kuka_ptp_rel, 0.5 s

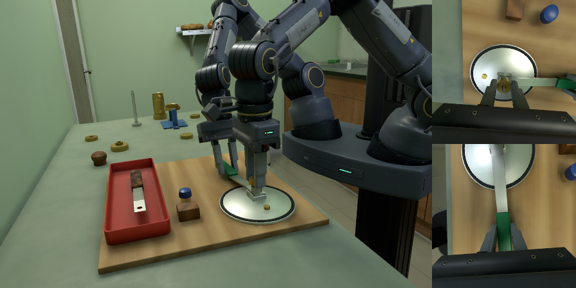R joints 2 40 20 100 -24 40 -44, 487 -50 29, 8 33 -94, 97 -25 0, 25. L joints -49 57 -60 82 30 65 157, 529 106 69, 0 0 -100, -25 -97 0, 27. Torso joints 478. Base. Camera 907 566 332, -51 -80 -30, -83 55 -6

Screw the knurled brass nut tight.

R: GRIP(0.0)
L: PTP_REL {A1 6.58, A2 -6.57, A3 14.42, A4 -0.33, A5 -14.35, A6 -3.32, A7 -50.80}
L: GRIP(0.4)
